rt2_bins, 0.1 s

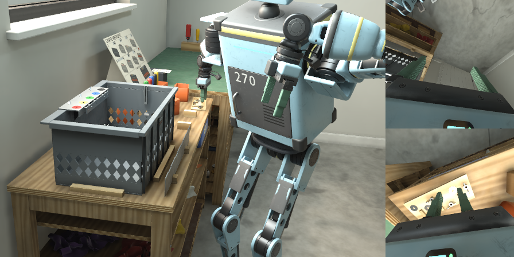R -315 -651 55, -1 1 -100, 87 50 0, 36. L 367 249 383, 16 -13 -98, 62 78 0, 110. Base. Camera 1253 840 703, -66 -66 -36, -72 69 5

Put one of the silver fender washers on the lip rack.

0 130 127 122 128 128 141 172 128 128 128 128 128 128 0 128 128 128
